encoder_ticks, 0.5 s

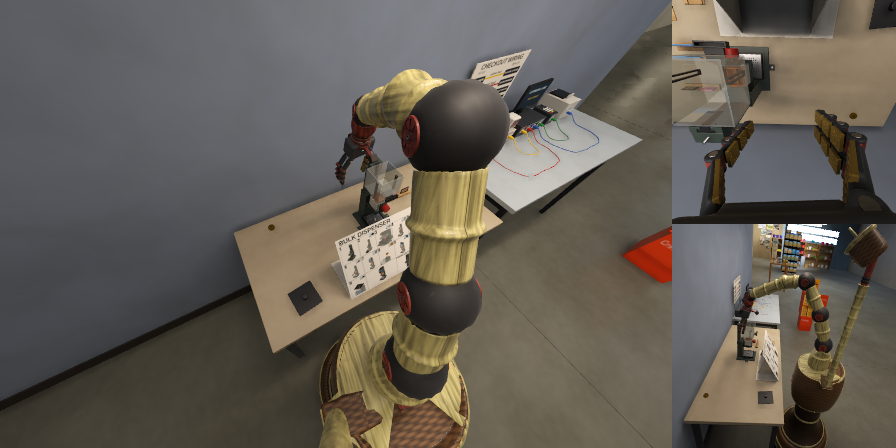R joints 9 19 5 95 5 49 -27, 668 -84 1119, 20 3 -98, -26 96 -2, 95. Torso joints 236. Base. Camera 48 169 1718, 55 -17 -82, -29 -96 0
2152,2269,2107,3132,2103,2607,1738,95,236,0,0,2048

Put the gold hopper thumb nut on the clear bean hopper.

2010,2366,2128,3063,2075,2596,1853,62,236,0,0,2048
